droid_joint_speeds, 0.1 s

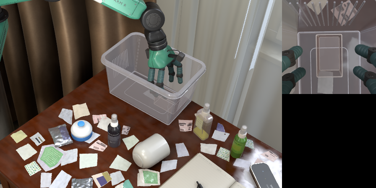R joints -85 68 51 -16 46 136, 168 719 87, 22 26 -94, 76 -65 0, 75, tips 18 -45 147, 18 45 147, -18 46 147, -18 -45 147. Torso joints 782. Camera 1154 497 1014, -71 10 -69, 9 99 5

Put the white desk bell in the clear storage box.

[0.00, -0.49, 0.37, 0.14, 0.16, -0.20, 0.40, 0.000, 0.000, 0.000, 0.000, 0.000, 0.000, 0.000, 0.000, 0.000, 0.000, 0.000, 0.000, 0.000]
